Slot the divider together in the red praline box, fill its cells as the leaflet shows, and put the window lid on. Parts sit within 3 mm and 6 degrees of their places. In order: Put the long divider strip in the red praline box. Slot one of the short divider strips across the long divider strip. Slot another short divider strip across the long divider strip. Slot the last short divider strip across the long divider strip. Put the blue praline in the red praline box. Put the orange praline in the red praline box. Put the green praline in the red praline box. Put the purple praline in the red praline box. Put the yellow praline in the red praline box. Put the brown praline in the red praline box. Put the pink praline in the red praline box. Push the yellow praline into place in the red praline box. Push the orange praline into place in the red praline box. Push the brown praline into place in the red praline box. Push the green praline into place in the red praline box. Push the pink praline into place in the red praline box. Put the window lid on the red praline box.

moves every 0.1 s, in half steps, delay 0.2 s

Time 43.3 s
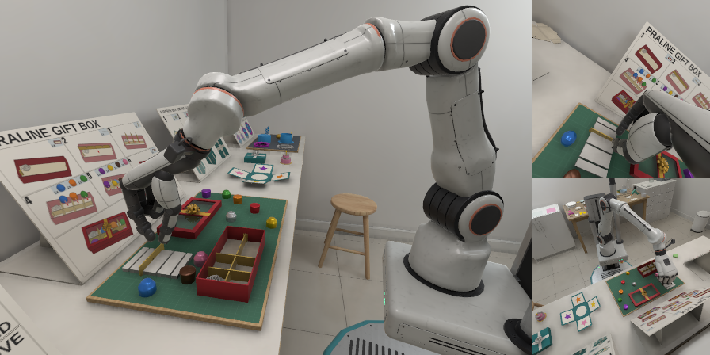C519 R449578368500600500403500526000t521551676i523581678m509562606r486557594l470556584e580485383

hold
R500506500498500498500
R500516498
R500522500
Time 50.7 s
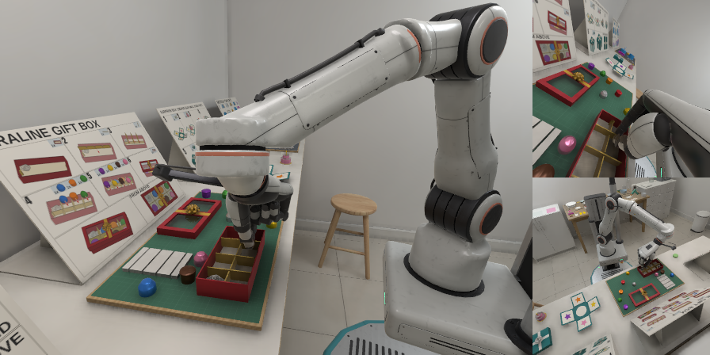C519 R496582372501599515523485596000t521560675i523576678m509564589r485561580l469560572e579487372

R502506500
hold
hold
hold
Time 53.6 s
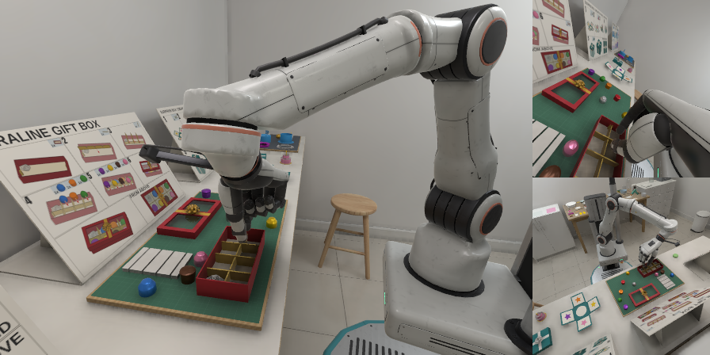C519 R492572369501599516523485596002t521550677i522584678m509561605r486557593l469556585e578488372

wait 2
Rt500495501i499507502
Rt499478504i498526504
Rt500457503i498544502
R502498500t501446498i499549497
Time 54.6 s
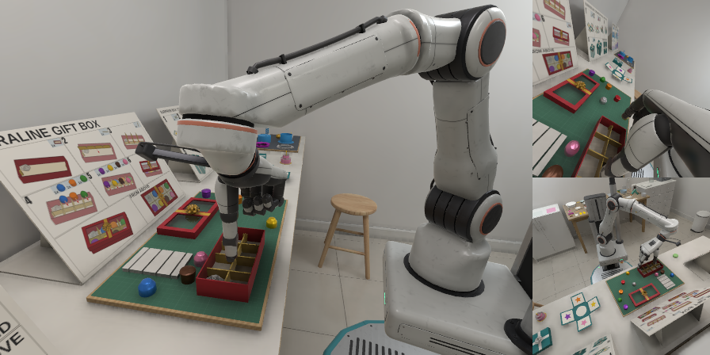C519 R492573369501599516523485596096t521487676i521647677m509562606r486557593l469556585e578488372

hold
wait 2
R488490491498498502500t500511502i500495502
R472482479497498505500t500517502i500489502
R455480465496498509500t500516501
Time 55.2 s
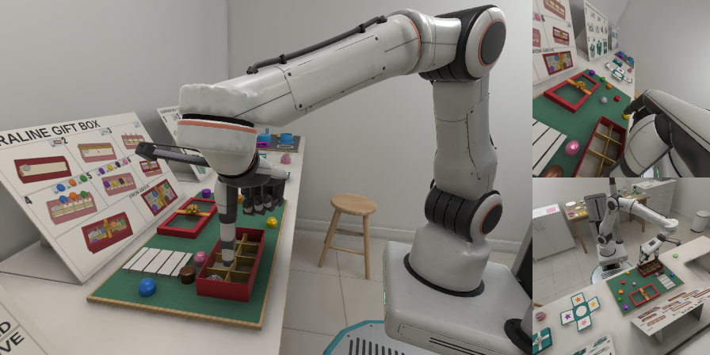C519 R492572369500599516522485596099t521484675i521648676m509562606r486557593l469556585e578488371

R438484455493496511500t500511500i500489500
R430494449493494513500t500510500i500490500
R428502447493494515500t500513500i500490500
R428516447493494515500t500512500i500489500
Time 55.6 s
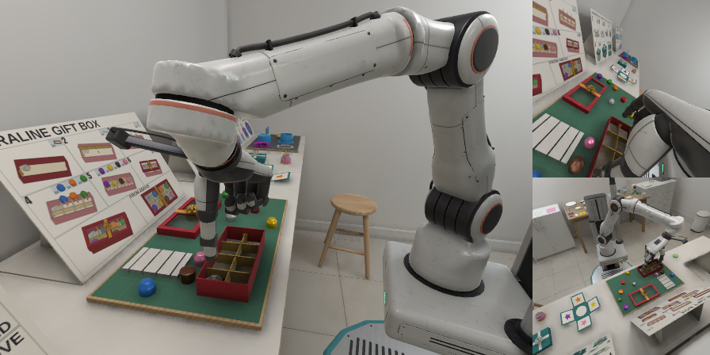C519 R480569361494599512521489597072t522504677i521633678m509562606r486557593l469556585e571493367

R432528450491494514500t500510500i500490500
R438540455490494516500t500508496i500490500
R449544462491494514500t500508490i500489494
R465536474493494511500t501509483i500489487
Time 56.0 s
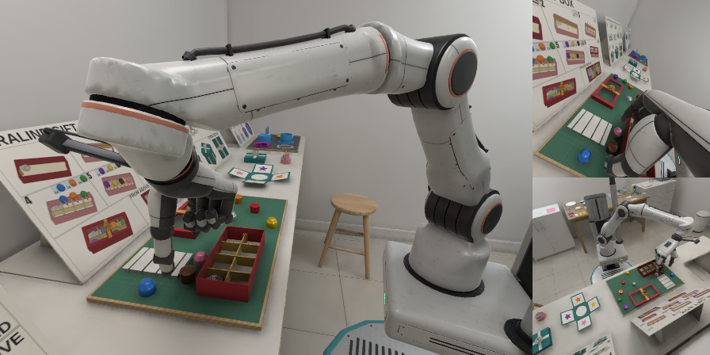C519 R464574349485599507518496598051t522518677i522619678m509562606r486557593l469556585e561502361

R479524483496496509500t500506487i501489480
R492510492t501504491i502490485
R498502498t501507494i501496492
Ri501497498
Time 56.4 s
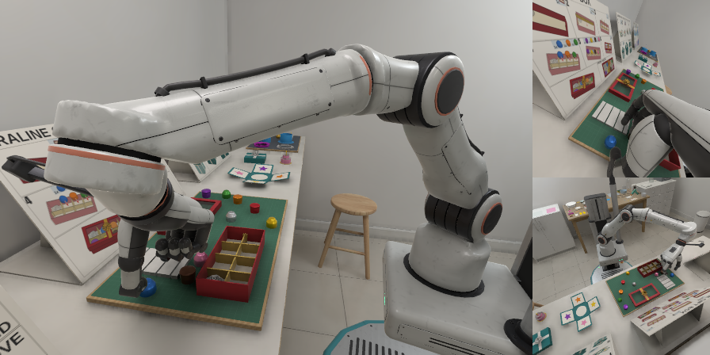C519 R456581343478598504516500599031t522530660i523601658m509562606r486557593l469556585e559505358

Rt501509495i499500505m500500499r500500499l501500499
Rt500497500i500498500m500501500r500500501l501500500
Rt500499500
Ri501500497m500500501r500500501
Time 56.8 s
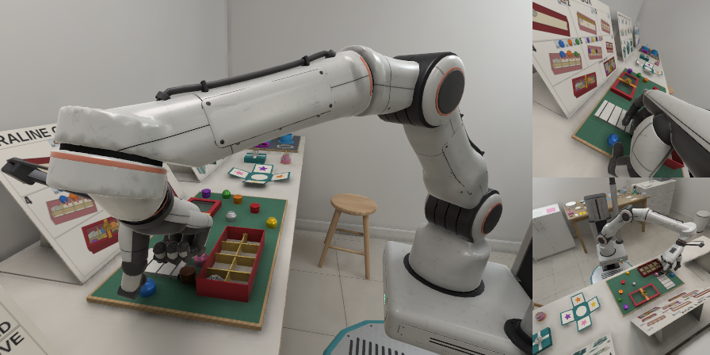C519 R456581343478597503515500599022t524537654i523599660m509562605r486557593l470556584e559505359

R502504500t500503499i500497498
R500516500498500502500t500501500i500499500
R498524502
R498524502t500499500i500501500
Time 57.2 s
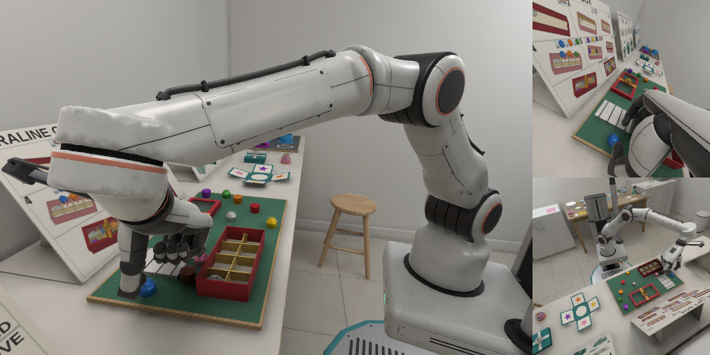C519 R456583343478597502515501599021t523537654i524597656m509562606r486557594l470556585e559505359

R498520502
R498516502
R500510502
R502504500
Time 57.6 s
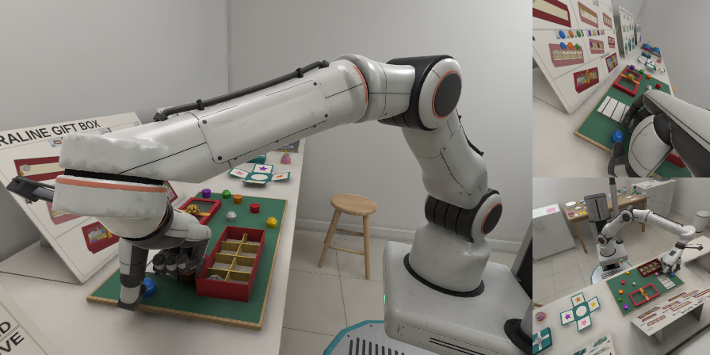C519 R455588343477597502515501599023t523536654i524597656m509562606r486557594l470556585e557507358

hold
hold
Rt501506500i500495500
hold
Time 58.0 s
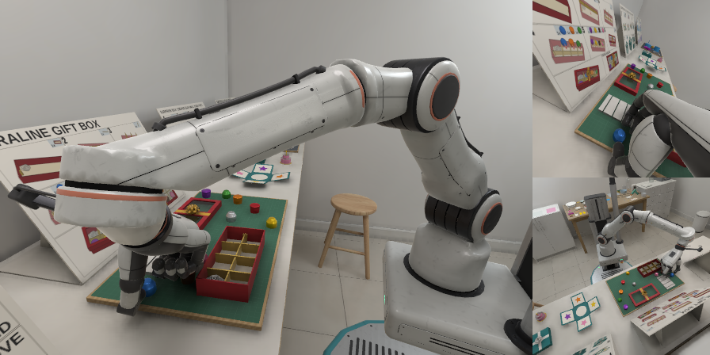C519 R454589343477597502515501599023t523536654i524597656m509562606r486557594l470556585e557507358

hold
Ri500495500
Ri501495500
Rt500501500i501495500
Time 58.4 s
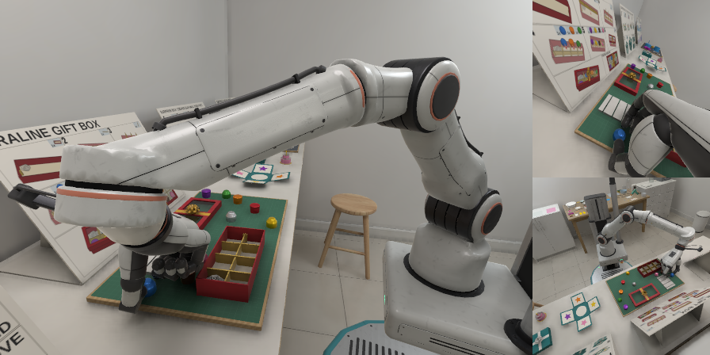C519 R454589343477597502515501599014t524542654i524592656m509562606r486557594l470556585e557507358

Rt500502500i501495500
Rt500503500i500495500
Rt500504500i500495500
Rt500499500i500499500
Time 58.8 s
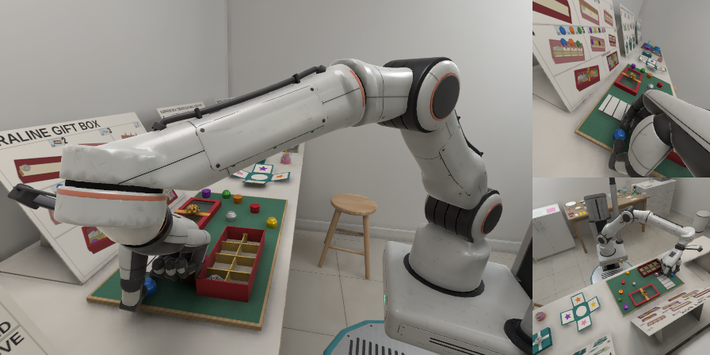C519 R454589343477597502515501599010t524543654i525587657m509562606r486557594l470556585e557507358

Rt500501499i500498498m500500497r500500497l500500497
Rm500499495r500500496l500500496
Rt500504499i500497499r500500496
Rm500500495r500500496l501501496
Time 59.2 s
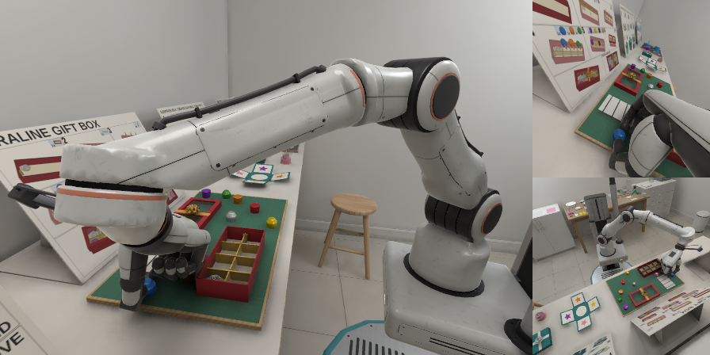C519 R454589343477597502515501599009t524543654i525585656m509561603r486557591l470556582e557507358

Rm500500496r500500496
Rm500501496r500501497l500501497
Rm500501497r499501498
R505490503r499502498
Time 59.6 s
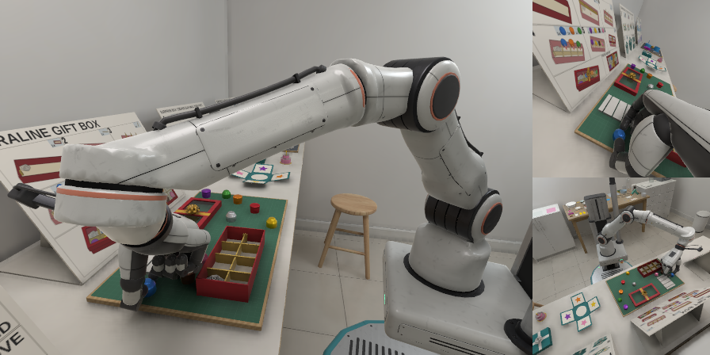C519 R454589343477597502515501599008t524544654i525585657m509561597r486557587l470557578e557507358

R513474507
R527456514
R550448524i501497499
R568454534500502500500
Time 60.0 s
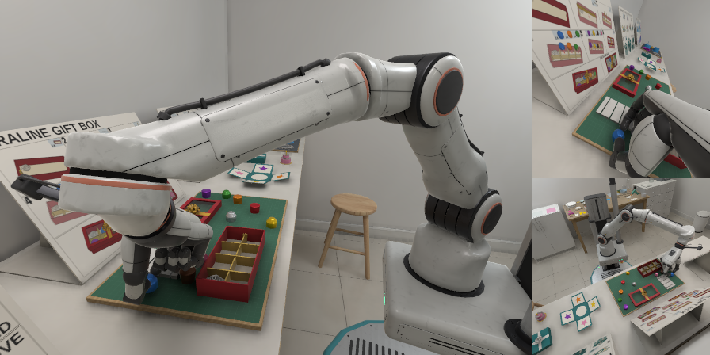C519 R457584345477597502515501599008t524544654i525585657m509562595r486559585l469557577e560503360

R579470541
R581486541
R581496539
R568502534
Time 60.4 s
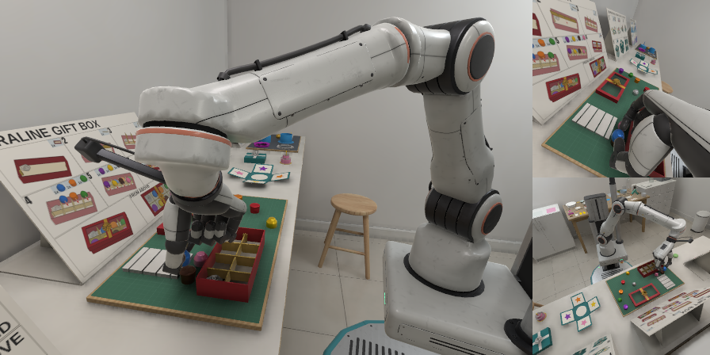C519 R473578353476597502515502599008t524544655i526584657m509562595r486559585l469557577e575490368

R548506523
R529506515
hold
Rt501503499
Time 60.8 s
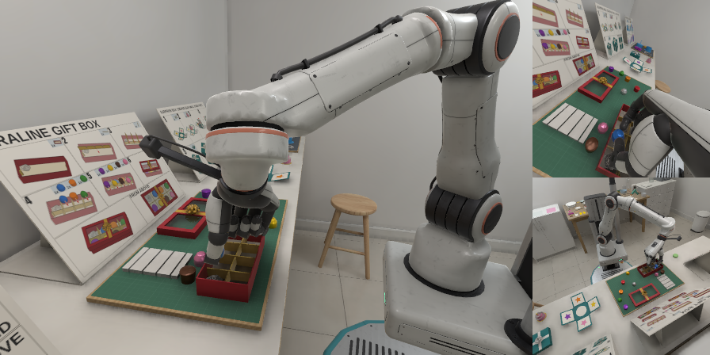C519 R484579358476597502516502599008t524544655i526584657m509562595r486559585l469557577e584485372

hold
Rm500500501
R504504501r500500501
R503512503
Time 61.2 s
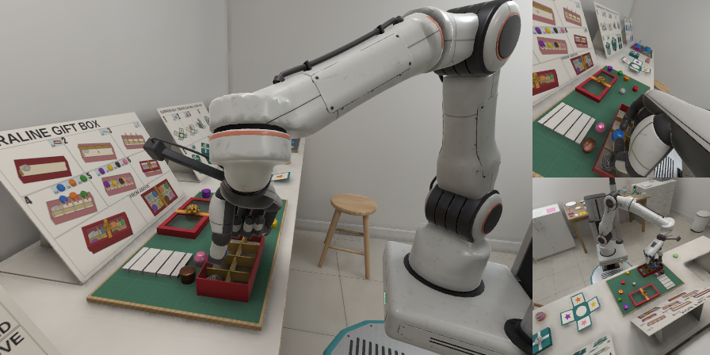C519 R484579358477597502516501599008t525544655i526584657m509562596r486559585l469557577e584485372

R503518503
R503518503500498500500
R502516500
R502514500
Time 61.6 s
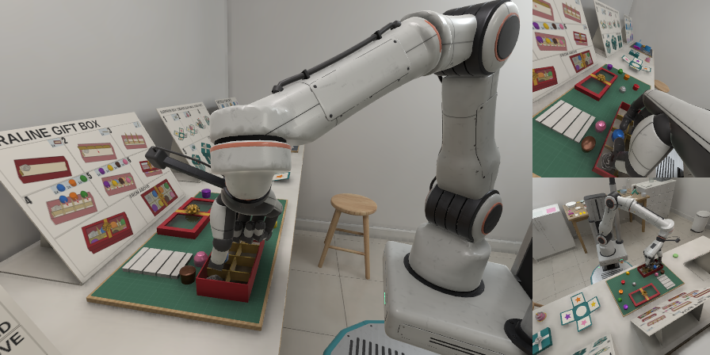C519 R484582358477597502515501599008t525544655i526584657m509562596r486559586l469557577e583486372

R502510502
hold
Rt500502500i500499500
R502498500t500499500i500499500
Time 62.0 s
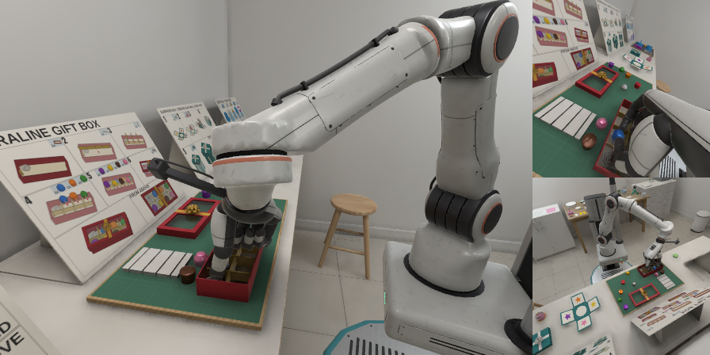C519 R484585358477597502515501599008t525544655i526584657m509562596r486559586l469557577e582486371

Ri500501500
Rt500498500i500502500
Rt500495500i499508500m500500503r500500503l500500502
Rt500498500m500500506
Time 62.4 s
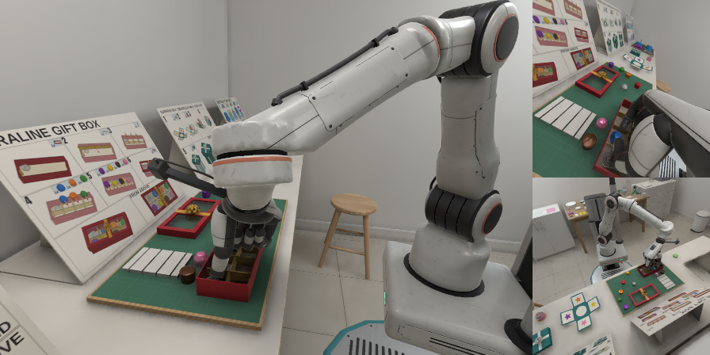C519 R484585358477597502515501599010t525543655i526586657m509562596r486559586l469557578e582486371

Rm500500507r500500503l500500504
Rm500500505r500500503
Rm500500503r500500503
Rl501500502
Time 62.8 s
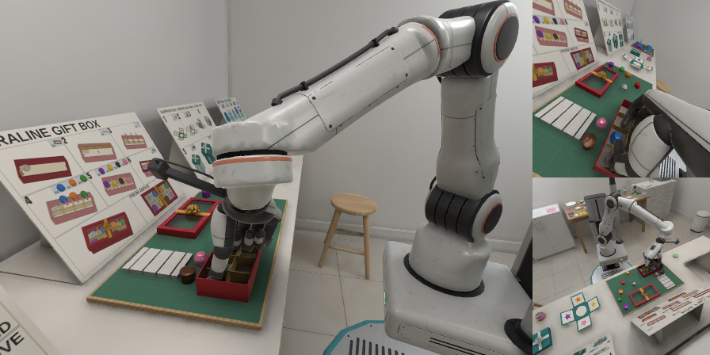C519 R484585358477597502515501599015t525541655i525592657m509562604r486559590l469557582e582486371

Rr500499502
Rm500500501l501499501
Rr500499501l501499501
Rr500499501
Rl500499501
R502490511t499494500i499505500
R502476525500500502500
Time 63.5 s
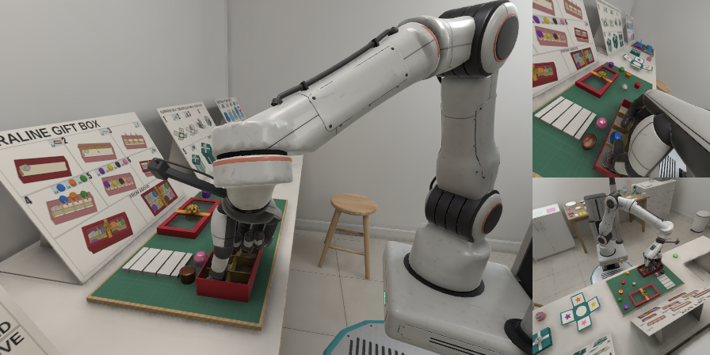C519 R484585358477597502515501599015t525541655i525593657m509562605r486557593l470555584e582486371

R503470552499500504500
R504472581499500506500
R504482599500500508500
R504492608500500508500
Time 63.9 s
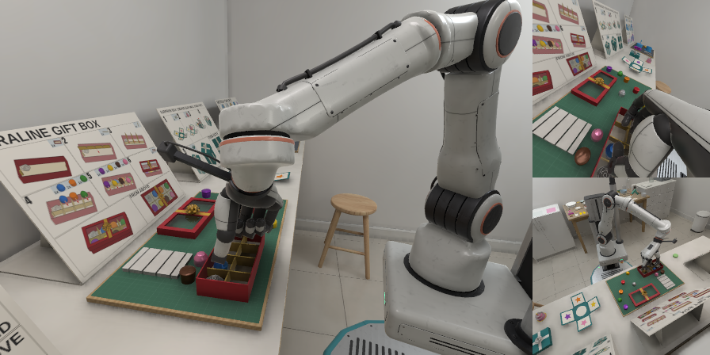C519 R485580369475597502515502599023t524536655i524597657m509562606r486557593l469555585e588483377

R504498608500500508500
R504498610502500509500
R504498610502502509500
R504500610502502509500
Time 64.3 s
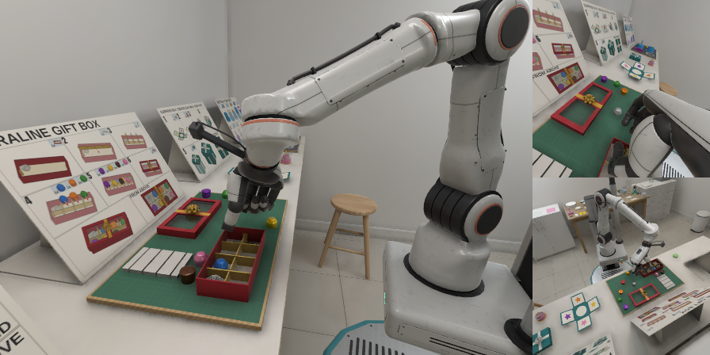C519 R485579396468595501514504599023t524536655i524597657m509562606r486557593l469555585e597480385

R505500612502502509500
R506498610502500509500
R504500608502500509500
R504508601504502509500
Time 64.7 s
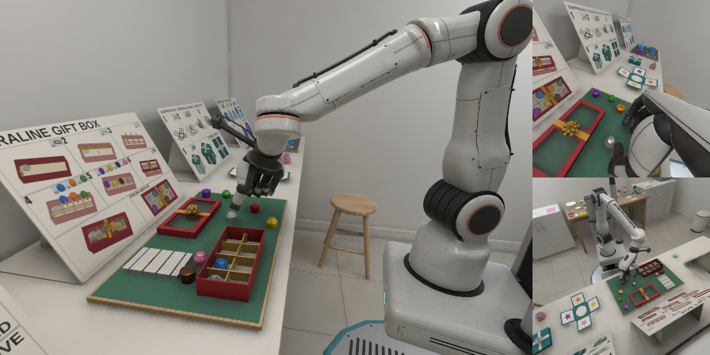C519 R485579419463593500513505599023t524536655i524597657m509562606r486557593l469555585e603479389

R505512587505502507500
R504514563503502505500
R502510535
R501504515502502502500
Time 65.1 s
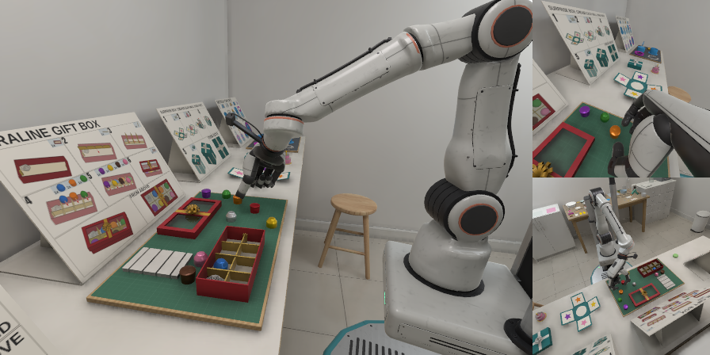C519 R486582436459591501513505599023t524536655i524597657m509562606r486557593l469555585e604479391

hold
hold
R502500500502500500500
hold
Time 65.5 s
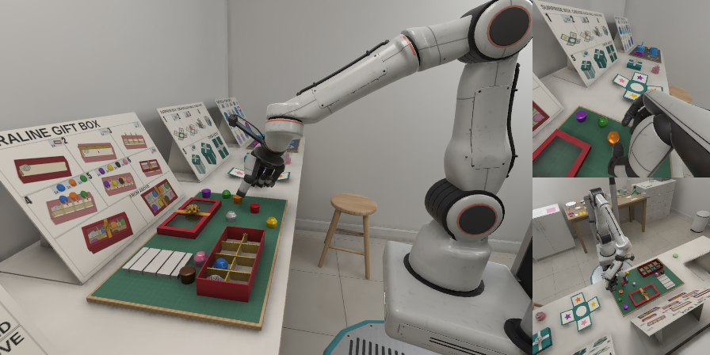C519 R485582437458591501514505599023t524536655i524597657m509562606r486557593l469555585e604479391

hold
R494512501
R487524503
R487526503
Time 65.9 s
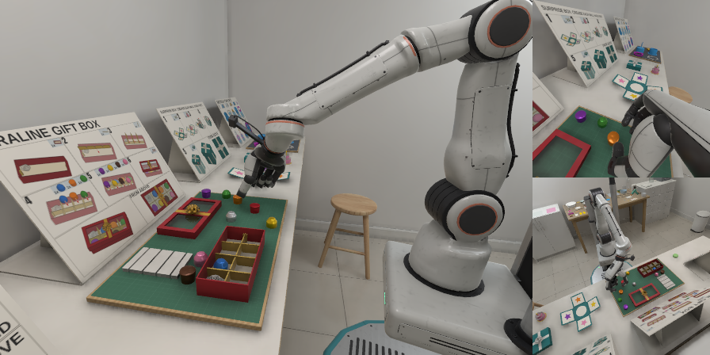C519 R485584437458591502514504599023t524536655i524597657m509562606r486557593l469555585e603479391

R489520502
R492518500
R494516501
R498510502
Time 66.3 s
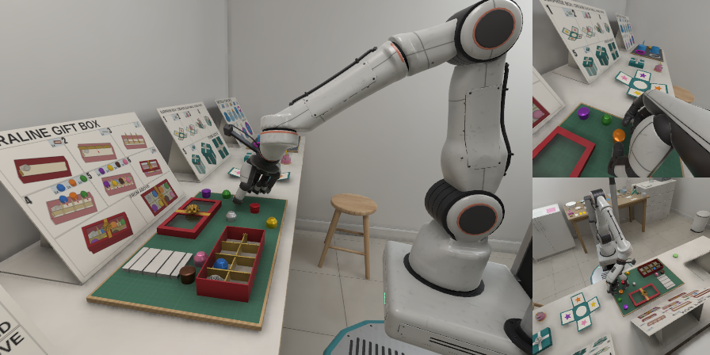C519 R482588438458591502514504599023t524536655i524597657m509562606r486557593l469555585e598480392

hold
hold
Rt501507500i500496500
Rt501509500i501494500
Rt501507500
